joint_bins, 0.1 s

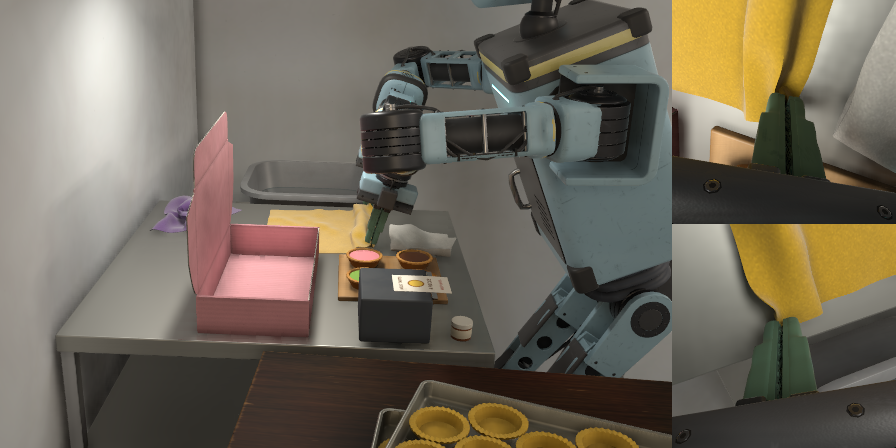R joints 107 53 -102 136 59 -81 -2, 390 -203 29, 27 -1 -96, 96 -1 27, 1. L joints 112 18 -105 121 66 -82 16, 390 31 29, 26 0 -97, -97 2 -26, 2. Torso joints 433. Base. Camera 460 1450 580, 0 -94 -35, -100 -1 3

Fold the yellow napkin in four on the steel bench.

129 128 129 127 133 127 126 0 128 129 129 128 132 128 126 0 128 128 128 128
